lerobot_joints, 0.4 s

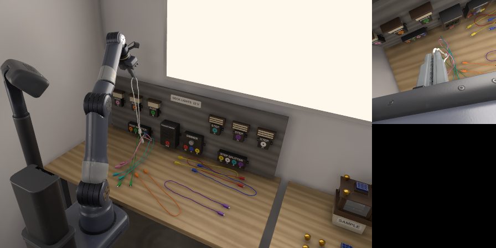R joints -21 28 20 -13 105 21, 558 142 538, 47 -4 -88, -11 -99 -1, 2. Torso joints 425. Base. Camera -561 -721 1037, 78 38 -49, 46 -89 4
{"j1.pos": -21.0, "j2.pos": 28.5, "j3.pos": 20.0, "j4.pos": -12.6, "j5.pos": 105.2, "j6.pos": 21.0, "grip.pos": 2, "t1.pos": 424.6, "forward.pos": 0.0, "left.pos": 0.0, "turn_left.pos": 0.0}

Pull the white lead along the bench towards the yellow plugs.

{"j1.pos": -21.0, "j2.pos": 28.5, "j3.pos": 20.0, "j4.pos": -12.6, "j5.pos": 105.2, "j6.pos": 21.0, "grip.pos": 0, "t1.pos": 424.6, "forward.pos": 0.0, "left.pos": 0.0, "turn_left.pos": 0.0}
